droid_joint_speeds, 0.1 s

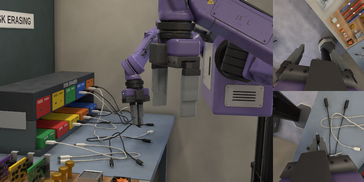R joints 118 48 49 127 -55 -63 -37, 361 -121 966, -13 24 -96, 88 47 0, 11. L joints 104 118 106 121 -10 -160 104, 256 523 1161, 0 0 -100, 48 -88 0, 94. Torso joints 816. Base. Camera 281 1201 1292, 7 -99 -16, -100 -7 2

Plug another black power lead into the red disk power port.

[0.10, 0.13, -0.15, -0.19, -0.21, 0.22, 1.02, 1.00, -0.01, 0.00, 0.02, 0.00, 0.01, 0.00, 0.01, 0.00, -0.001, 0.000, 0.000, 0.00]
